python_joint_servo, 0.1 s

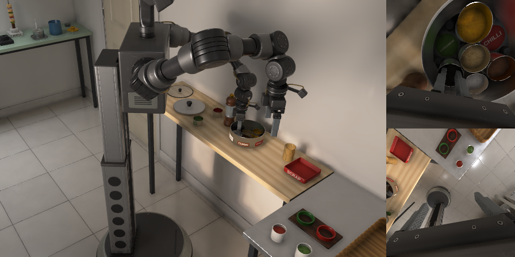R joints -39 141 42 95 -76 36 135, 516 -396 477, 0 0 -100, 0 -100 0, 110. L joints 78 27 -118 84 -55 -8 136, 515 253 40, 0 0 -100, -19 -98 0, 21. Torso joints 926. Base. Camera 217 -1538 1185, 2 84 -54, 100 0 4
right.servo_j([-0.686, 2.464, 0.741, 1.663, -1.328, 0.628, 2.351])
right.gripper.move(0.110)
left.servo_j([1.353, 0.478, -2.065, 1.458, -0.959, -0.133, 2.368])
left.gripper.move(0.021)
torso.move(0.926)
base.move(0.000, 0.000, 0.000)

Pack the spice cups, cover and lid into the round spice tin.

right.servo_j([-0.685, 2.464, 0.741, 1.664, -1.328, 0.628, 2.352])
left.servo_j([1.374, 0.489, -2.056, 1.489, -0.981, -0.133, 2.384])
left.gripper.move(0.018)
